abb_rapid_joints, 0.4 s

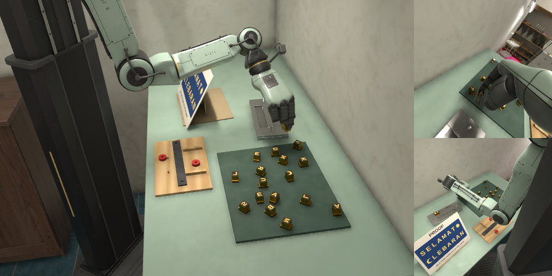R joints -47 4 95 -40 -89 90, 496 252 91, 15 9 -98, 74 -67 5, 4, tips 20 40 149, 21 73 151, 8 54 76, -13 51 68. Torso joints 760. Base. Camera 847 -740 757, -45 70 -56, 87 49 -8
MoveAbsJ [-47.0,3.9,95.1,-39.7,-88.5,89.6], vmax, fine, tool0;
g_MoveTo 4.3;
Set_thumb [19.7,40.1,148.7];
Set_index [21.5,73.0,150.8];
Set_middle [8.3,54.0,76.0];
Set_ring [-13.4,51.4,67.5];
Set_torso [760.2];
Set_base [0.0,0.0,0.0];

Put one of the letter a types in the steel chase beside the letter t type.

MoveAbsJ [-52.1,-2.2,101.2,-33.1,-72.7,69.7], vmax, fine, tool0;
g_MoveTo 0.0;
Set_thumb [20.7,50.7,145.6];
Set_index [23.1,61.7,147.6];
Set_middle [8.2,53.1,76.5];
Set_ring [-13.3,50.6,68.0];
